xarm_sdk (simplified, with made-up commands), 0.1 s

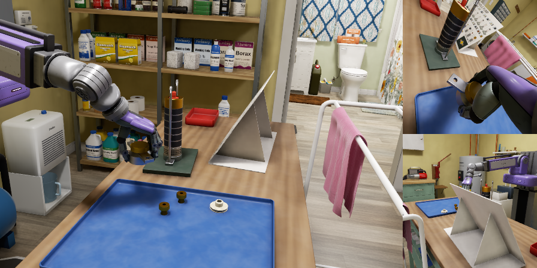R 602 -32 129, 0 0 -100, 76 65 1, 49, tips 15 16 122, 22 80 123, 4 80 123, -12 73 120, -28 75 108. Base. Camera 908 -838 503, -17 92 -34, 98 19 5
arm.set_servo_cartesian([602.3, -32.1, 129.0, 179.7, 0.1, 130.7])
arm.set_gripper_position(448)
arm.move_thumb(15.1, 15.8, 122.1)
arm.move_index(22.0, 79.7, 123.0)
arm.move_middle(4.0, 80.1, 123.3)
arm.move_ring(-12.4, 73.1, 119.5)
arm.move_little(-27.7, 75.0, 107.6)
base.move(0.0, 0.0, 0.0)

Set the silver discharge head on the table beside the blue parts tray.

arm.set_servo_cartesian([586.9, -48.6, 86.2, 180.2, 0.1, 134.4])
arm.set_gripper_position(316)
arm.move_thumb(18.0, 50.5, 110.2)
arm.move_index(20.9, 59.9, 120.3)
arm.move_middle(4.6, 63.3, 119.1)
arm.move_ring(-12.4, 72.9, 119.5)
arm.move_little(-27.7, 75.0, 107.8)
base.move(0.0, 0.1, 0.0)
